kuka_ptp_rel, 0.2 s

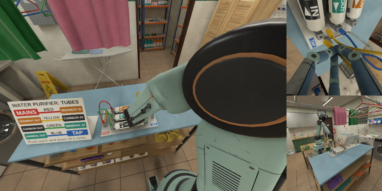R joints -34 12 134 -77 37 136, 400 109 137, 51 -32 -80, 64 -48 60, 0, tips 0 -4 147, 9 1 149, -7 4 149. Torso joints 294. Base. Head -12 46. Camera 50 194 687, 68 -14 -72, -20 -98 0

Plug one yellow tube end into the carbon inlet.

GRIP(19.4)
